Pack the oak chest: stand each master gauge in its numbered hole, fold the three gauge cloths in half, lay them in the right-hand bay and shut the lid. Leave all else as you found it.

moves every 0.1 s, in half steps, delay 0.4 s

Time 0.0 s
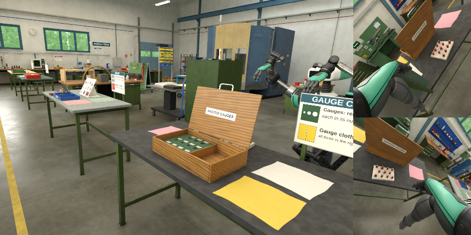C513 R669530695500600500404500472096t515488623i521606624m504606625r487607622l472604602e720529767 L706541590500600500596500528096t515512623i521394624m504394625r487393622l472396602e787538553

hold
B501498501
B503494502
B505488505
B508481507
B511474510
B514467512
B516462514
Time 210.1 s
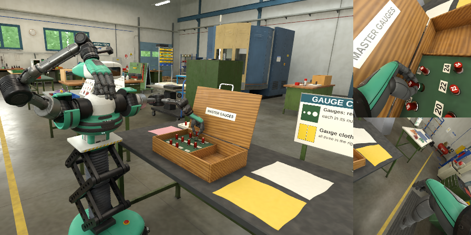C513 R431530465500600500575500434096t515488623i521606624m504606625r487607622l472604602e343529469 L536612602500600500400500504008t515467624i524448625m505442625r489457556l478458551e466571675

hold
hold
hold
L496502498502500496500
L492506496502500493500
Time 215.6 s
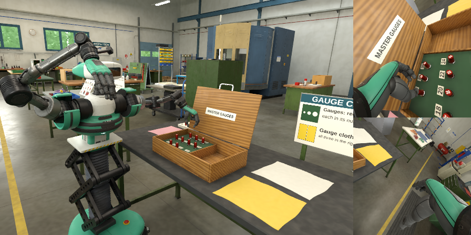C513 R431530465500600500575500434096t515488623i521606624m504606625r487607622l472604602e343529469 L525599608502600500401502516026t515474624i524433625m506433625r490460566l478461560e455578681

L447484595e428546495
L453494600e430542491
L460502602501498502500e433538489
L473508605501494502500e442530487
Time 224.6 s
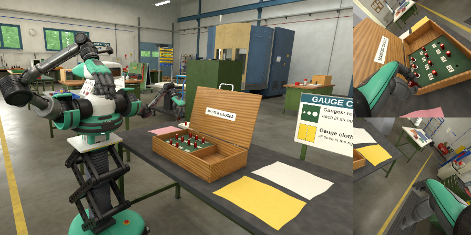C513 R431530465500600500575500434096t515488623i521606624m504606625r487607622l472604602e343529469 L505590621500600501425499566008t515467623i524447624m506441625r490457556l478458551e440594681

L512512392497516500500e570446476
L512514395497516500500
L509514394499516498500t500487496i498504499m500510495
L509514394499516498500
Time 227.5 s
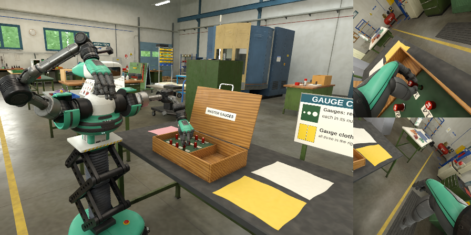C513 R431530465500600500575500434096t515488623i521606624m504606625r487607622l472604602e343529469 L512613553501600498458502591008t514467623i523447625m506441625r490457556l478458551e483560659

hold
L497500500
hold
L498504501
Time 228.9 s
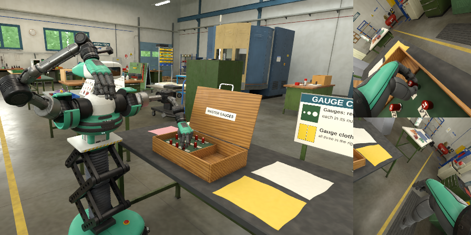C513 R431530465500600500575500434096t515488623i521606624m504606625r487607622l472604602e343529469 L512616553502600496458504591008t514467623i523447625m506441625r490457556l478458551e482561660

Lt499492498m499509496
L498502501
Li500501500m500508496
Lt500491497
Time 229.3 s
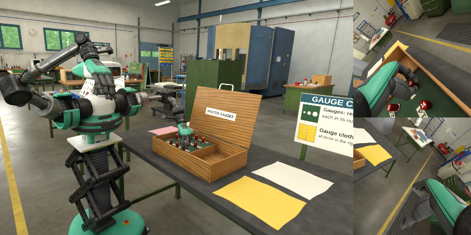C513 R431530465500600500575500434096t515488623i521606624m504606625r487607622l472604602e343529469 L512619553502600496458504591008t514468624i524448625m506441625r490457556l478458551e482562659

Lt500493498m500506497
Lt500498499m500502499
Lt500501500i500500499m500499500
Lt500501500i500498500
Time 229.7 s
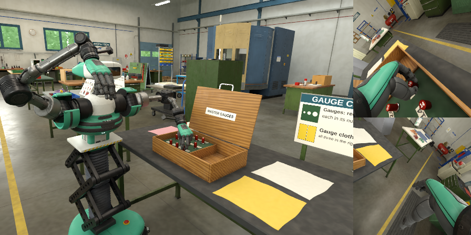C513 R431530465500600500575500434096t515488623i521606624m504606625r487607622l472604602e343529469 L512619553502600496458504591009t514468624i523447625m506441625r490457556l478458551e482562659

Lt500502500i500497500m500498500
Lt500502500i500497500m500498500
Lt500505500i500492500m500494500r500501501l500501501
Li500489500r500501502l500500503
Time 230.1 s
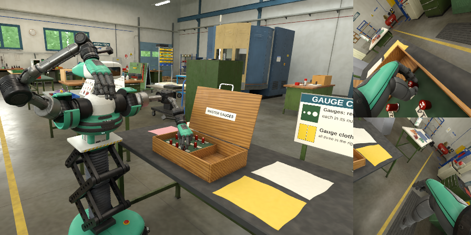C513 R431530465500600500575500434096t515488623i521606624m504606625r487607622l472604602e343529469 L512619553502600496458504591011t514470624i524447624m506440625r490457556l478458551e482562659

Lt501502501i500491501r500502506l500501504
Li500495501r500501504l501503504
Lt501499500r500501507l501502505
Li500499500m500499501r500501505
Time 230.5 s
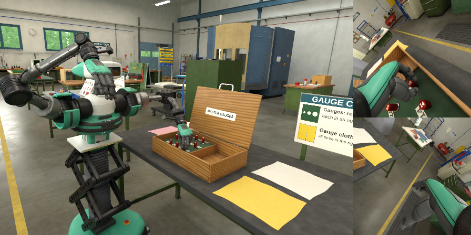C513 R431530465500600500575500434096t515488623i521606624m504606625r487607622l472604602e343529469 L512619553502600496458504591020t514473624i524440624m506436625r490457556l478459552e482562659

Lr500501503
Lr500500502l501500501
hold
L500498500l500500501
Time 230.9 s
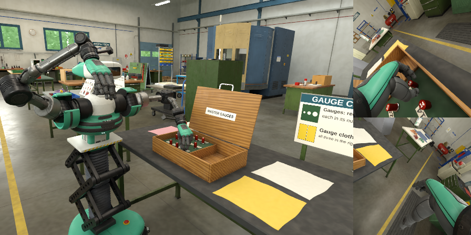C513 R431530465500600500575500434096t515488623i521606624m504606625r487607622l472604602e343529469 L512619553502600496458504591026t515474625i524433625m506433625r490459562l478461557e482562659

L500490500
L500478500
L500458503
L499442511500498500500
L496444544500494500500
L493454579501490502500
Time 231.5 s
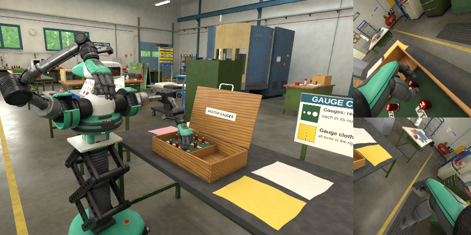C513 R431530465500600500575500434096t515488623i521606624m504606625r487607622l472604602e343529469 L512619553502600496458504591026t515474624i524433625m506432626r490459566l479461560e482562659

L493462599501488502500e434556564
L493466605501486502500
L491468603501486502500
L491468603504486502500
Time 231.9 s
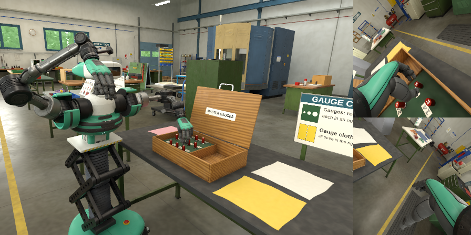C513 R431530465500600500575500434096t515488623i521606624m504606625r487607622l472604602e343529469 L511610555502600496458504590026t515474624i524433625m506432626r490459566l478461560e480562663

L493468605504486502500
L493468605504486502500e434550523
L491470606504486502500e438550515
L491470606502484503500
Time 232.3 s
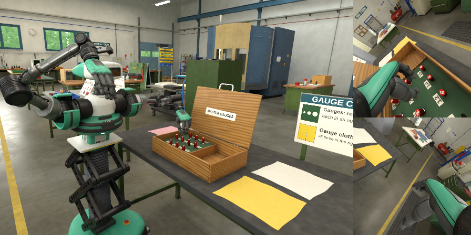C513 R431530465500600500575500434096t515488623i521606624m504606625r487607622l472604602e343529469 L510602577502600496448504586026t515474624i524433625m506432626r490459566l478461560e465574675

L490474607502480503500
L487476607504478502500
L484480606504474502500e442534504
L481482606501470502500e446532499
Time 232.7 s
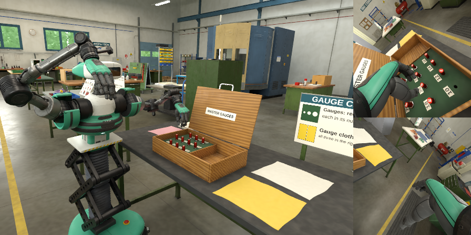C513 R431530465500600500575500434096t515488623i521606624m504606625r487607622l472604602e343529469 L508595598501600498440502580026t515474624i524433625m506432626r490459566l478461560e451585681

L478486606501466502500e445530497
L479490603501464502500e445524497
L482494600501464502500e446520496
L488498598501464502500e454514496
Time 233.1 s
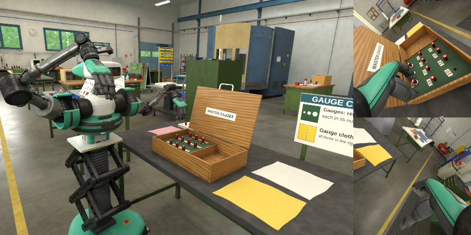C513 R431530465500600500575500434096t515488623i521606624m504606625r487607622l472604602e343529469 L506591616501600499431501572026t515474624i524433625m506432626r490459566l478461560e439592682

L497500596501464502500e462508497
L504504596501464502500e466506499
L515510595503464500500e473500501
L524514596503464500500e484494502
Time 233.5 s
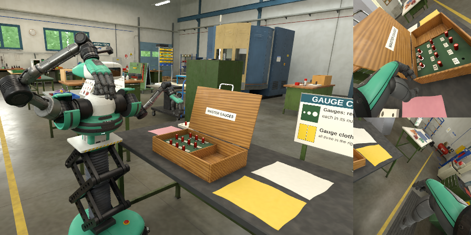C513 R431530465500600500575500434096t515488623i521606624m504606625r487607622l472604602e343529469 L502588637500600499416501554026t515474624i524433625m506432626r490459566l478461560e427598681

L535516594500464500500e492494503
L541520595500464500500e501492504
L544526595502464499500e505492504
L544532595503466500500e505494504
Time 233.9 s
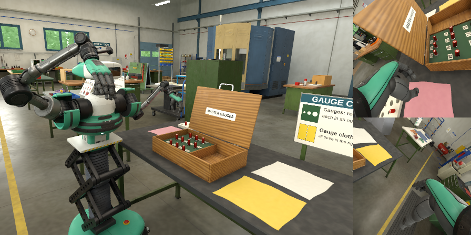C513 R431530465500600500575500434096t515488623i521606624m504606625r487607622l472604602e343529469 L502589659500600499404500528026t515474624i524433625m506432626r490459566l478461560e420599681

L540536593502468499500e510494503
L537542593502468499500e507496502
L534546593502470499500e508498501
L533550591502470499500e513500500
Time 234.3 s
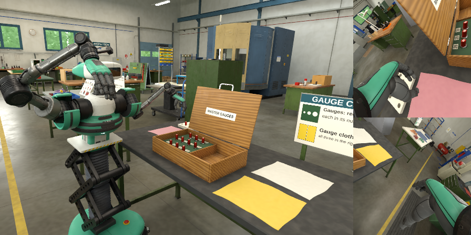C513 R431530465500600500575500434096t515488623i521606624m504606625r487607622l472604602e343529469 L509593679500600499400500503026t515474624i524433625m506432626r490459566l478461560e420597681

L530552591502472499500e516500501
L528554588502472499500e517502499
L523554576502476499500
L520554558502482499500
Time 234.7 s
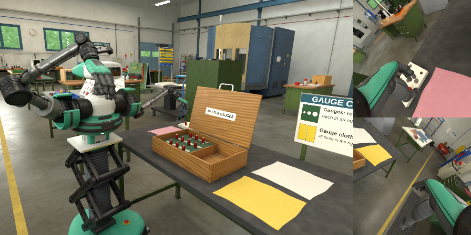C513 R431530465500600500575500434096t515488623i521606624m504606625r487607622l472604602e343529469 L516600696500600499401499483026t515474624i524433625m506432626r490459566l478461560e422596682

L511546534503490500500
L505532514
hold
L502504499
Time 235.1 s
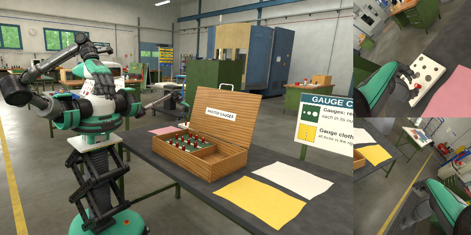C513 R431530465500600500575500434096t515488623i521606624m504606625r487607622l472604602e343529469 L521611714500600499407499464026t515474624i524433625m506432626r490459566l478461560e426596682

hold
hold
hold
hold
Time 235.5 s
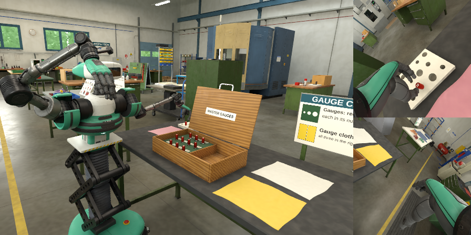C513 R431530465500600500575500434096t515488623i521606624m504606625r487607622l472604602e343529469 L523619720499600500409499458026t515474624i524433625m506432626r490459566l478461560e426597682

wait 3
L499508498
L499518496
L499528496
L499534496
L500530497
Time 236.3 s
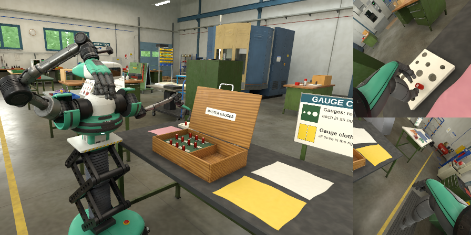C513 R431530465500600500575500434096t515488623i521606624m504606625r487607622l472604602e343529469 L523619720500600500409500459026t515474624i524433625m506432626r490459566l478461560e426597682

L500522497
L500510500
hold
hold
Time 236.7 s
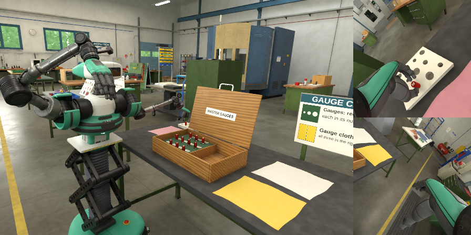C513 R431530465500600500575500434096t515488623i521606624m504606625r487607622l472604602e343529469 L523626719499600500409499459026t515474624i524433625m506432626r490459566l478461560e425599681

hold
Lt500496500i500505500m500506499
hold
Lt500496500i500505500m500505500
Lt500497500i500505500m500504500
Lt500497500i500505500m500504500
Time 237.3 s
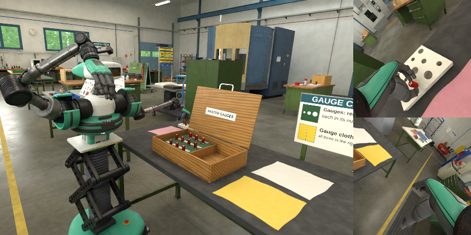C513 R431530465500600500575500434096t515488623i521606624m504606625r487607622l472604602e343529469 L523627719500600500409500459026t515474624i524433625m506432626r490459566l478461560e424599680

Lt500496500i500505500m500505500
Lt500501500i500505500m500499500
Li500505500
Li500506500
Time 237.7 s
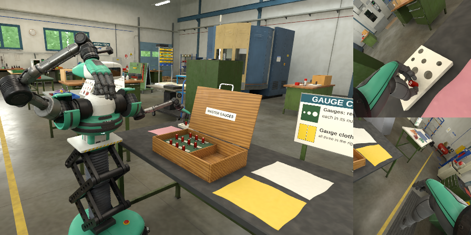C513 R431530465500600500575500434096t515488623i521606624m504606625r487607622l472604602e343529469 L523627719500600500409500459015t515469624i524439625m506439625r490459566l478461560e424599681

Lt500493499i499502499m500504499r500500499l500500499
Lt501487497i499503498m500507498r500500497l501500497
Lt501489497i499502498
Lt500490497i499504498m500507497r500500497l501499497
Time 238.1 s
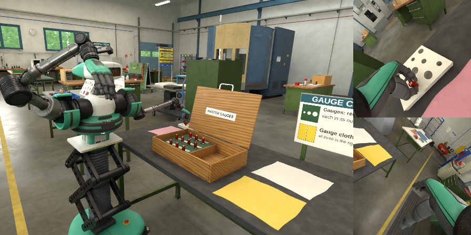C513 R431530465500600500575500434096t515488623i521606624m504606625r487607622l472604602e343529469 L523627719500600500409500459013t515470625i524445626m506439625r490459566l478461560e424599681

Lt500490497m500508497r500500497
Lt500489497m500509496l500500498
Lr499500497l500500498
Lt500488496l500500498
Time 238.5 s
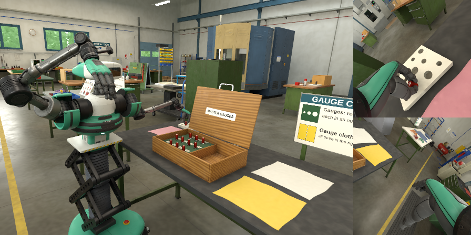C513 R431530465500600500575500434096t515488623i521606624m504606625r487607622l472604602e343529469 L523627719500600500409500459008t516467624i524447625m506440626r490460564l479461557e424599681

L500498500m499509496r500499497l500499498
L500494500t500487496r500499497l500499498
L500486500m499510496l500499498
L500478500r500499498
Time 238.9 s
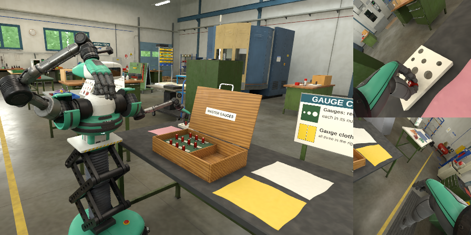C513 R431530465500600500575500434096t515488623i521606624m504606625r487607622l472604602e343529469 L523627719500600500409500459007t516467624i523448624m507440626r490460560l479460554e424599681

L500468500t500487496l500499499e506496501
L500456500r500499499
L498440494t499486495m499511495r499499499
L496422485500504500500i499504498
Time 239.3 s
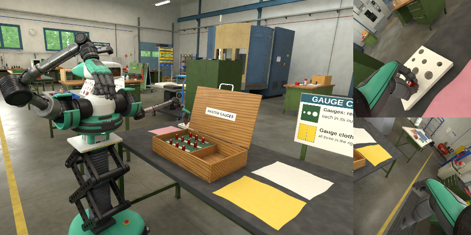C513 R431530465500600500575500434096t515488623i521606624m504606625r487607622l472604602e343529469 L523626719500600500409500459007t516466624i523448624m506440626r490459557l478459552e425599681

L490420465500512500500
L482430438500520500500e492494503
L475444418500526500500t500485495i499503499m500512494e486506498
L472454408500528500500e482510496
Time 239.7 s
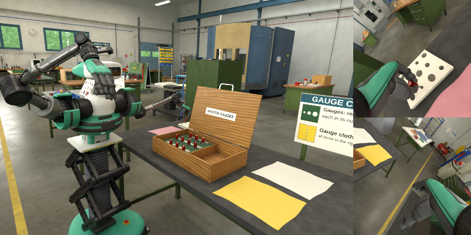C513 R431530465500600500575500434096t515488623i521606624m504606625r487607622l472604602e343529469 L523616718500600500409500459007t516466624i523448624m506440626r490458556l478458551e426597682

L469460405500530500500e482508496
L468462403498532501500e485508497
L465464403498534501500e488506497
L462468403498534501500e489508496
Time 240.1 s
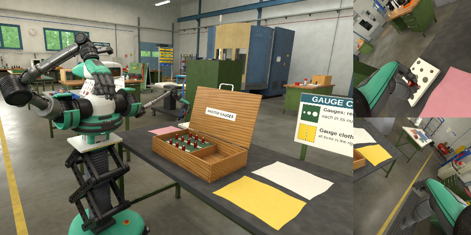C513 R431530465500600500575500434096t515488623i521606624m504606625r487607622l472604602e343529469 L519603705500600501404500472006t516466624i523449624m506440626r489457556l478458551e425595683

L459470402498534501500e494510495
L456474405498536501500e496508495
L458478406498536501500t499485495i500502499e496512495
L461482411498536501500e502508496
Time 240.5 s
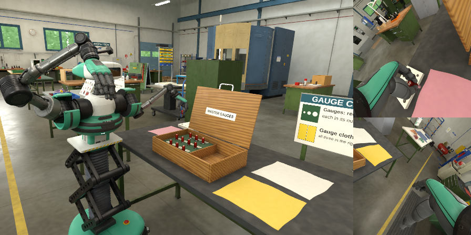C513 R431530465500600500575500434096t515488623i521606624m504606625r487607622l472604602e343529469 L513596688500600501400500491006t516466624i523449624m506440626r489457556l478458551e421596682

L469486418498536501500e508508497
L475490423497538500500e513504497
L483494427497538500500e517502499
L489496430498536501500e521500501
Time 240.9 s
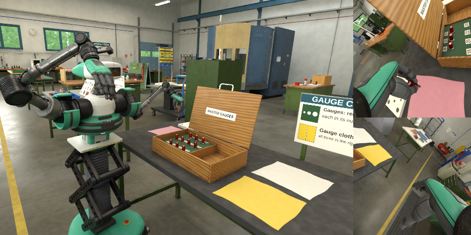C513 R431530465500600500575500434096t515488623i521606624m504606625r487607622l472604602e343529469 L504590667500600501402500518006t516466624i523449624m506440626r489457556l478458551e420598681

L492496435498536501500t498485495i499501500m500513494e524498502
L495498438498536501500e527496502
L497500441498536501500e527498502
L501502443498536501500e531494501
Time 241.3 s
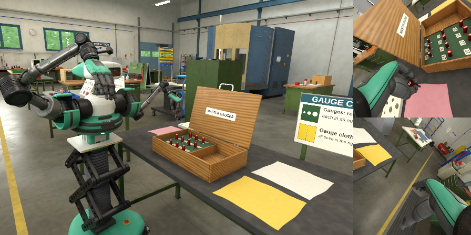C513 R431530465500600500575500434096t515488623i521606624m504606625r487607622l472604602e343529469 L499588651501600501410500543006t516466624i524449624m506440626r489457556l478458551e422599681

L503502445500536500500e531492501
L503504445500536500500
L500504444499536498500
L498504446497536500500
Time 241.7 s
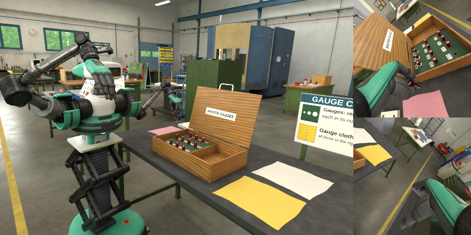C513 R431530465500600500575500434096t515488623i521606624m504606625r487607622l472604602e343529469 L498588640500600500421500562007t515466624i523448624m506440626r489457556l478458551e427598681

L494506444500536500500
L493508442500536500500e534488499
L490510442500536500500m499514493e533492497
L487510441497536500500e532490495
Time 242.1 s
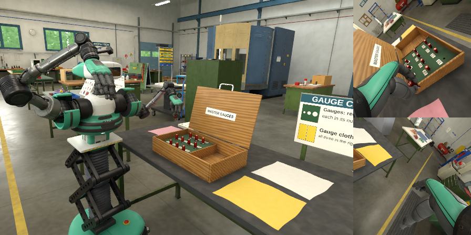C513 R431530465500600500575500434096t515488623i521606624m504606625r487607622l472604602e343529469 L499589627500600500442500582007t515466624i523448624m507440626r489457556l478458551e433596681

L481510439497536500500e529488495
L475514438500534500500e529488495
L472514438500534500500e530484497
L466518437500536500500e529484498
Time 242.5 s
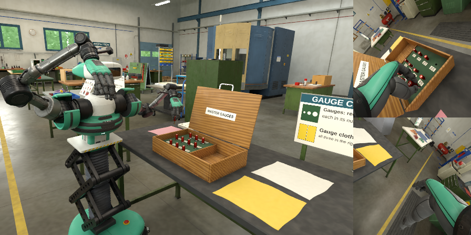C513 R431530465500600500575500434096t515488623i521606624m504606625r487607622l472604602e343529469 L497591617500600501462499592007t515466624i523448624m506440626r489457556l478458551e440594681

L465520436500536500500e532484495
L465522436497536500500
L469532443498532501500
L473548455500524500500
